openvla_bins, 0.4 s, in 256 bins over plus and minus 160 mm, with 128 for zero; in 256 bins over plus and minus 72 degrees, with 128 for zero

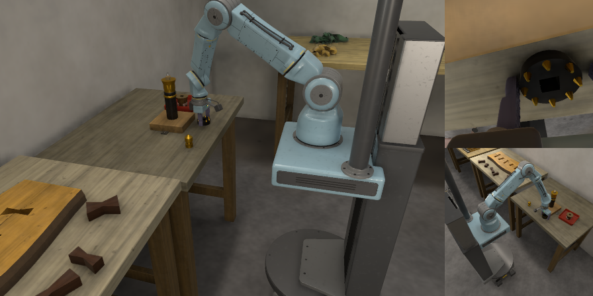R -90 -108 1454, 4 87 48, 32 -47 82, 71. Base. Camera 1419, -3 -87 -49

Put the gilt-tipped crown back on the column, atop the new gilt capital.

128 128 128 128 128 128 212 128 128 128
